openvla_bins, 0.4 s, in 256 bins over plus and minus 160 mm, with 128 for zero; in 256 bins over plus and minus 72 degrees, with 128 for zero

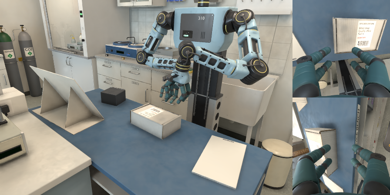R 117 5 1163, -45 88 -14, 53 39 76, 46, tips 19 -31 131, 19 31 131, -19 31 131, -19 -31 131. L 134 -3 926, -13 86 48, -71 -43 57, 46, tips 19 31 131, 19 -31 131, -19 -31 131, -19 31 131. Base. Camera 1407, 1 -93 -38

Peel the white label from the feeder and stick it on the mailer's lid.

done
